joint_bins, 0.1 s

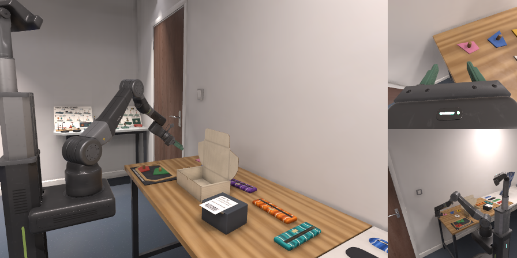R joints -38 57 59 116 -52 96, 689 329 875, 75 -31 -59, -37 -93 3, 71. Torso joints 414. Base. Camera 22 -1052 1250, 48 86 -16, 88 -48 2

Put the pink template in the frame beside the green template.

134 133 115 139 116 126 164 128 128 128 128
